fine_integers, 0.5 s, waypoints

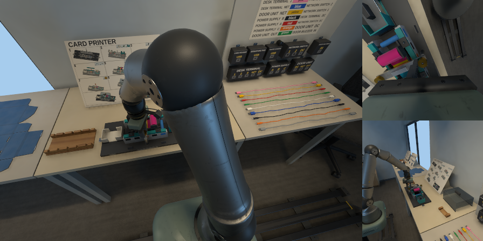R 430 220 109, 0 1 -100, -94 35 0, 23. Base. Head -11 50. Camera 8 135 671, 62 -13 -77, -20 -98 0
43014,22006,10879,-17912,25746,52,2302,0,0,0,-2002,8798

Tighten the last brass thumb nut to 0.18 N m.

42988,21954,11005,-14491,27831,63,2,1,64,0,-2000,8798
